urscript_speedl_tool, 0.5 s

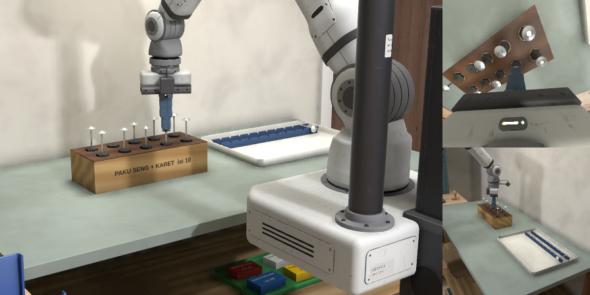R -125 384 1637, -1 100 1, 99 1 17, 0. Base. Camera 506, 0 26 97, 100 0 0

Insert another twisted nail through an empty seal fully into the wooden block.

speedl(in_tool([0.000, -0.002, 0.014, 0.00, 0.00, 0.00]), a=5)
rq_move(254)
set_base([0.000, 0.000, 0.000])
